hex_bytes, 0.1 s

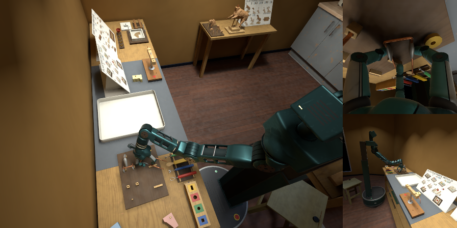R -71 1025 371, 30 94 -14, 81 -17 57, 53, tips 0 -39 152, 36 21 153, -21 12 149. Base. Camera 1863, 5 82 57, 100 -6 0

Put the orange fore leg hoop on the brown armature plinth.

7F68067DD800800800B81800800800800800800800800800800800800
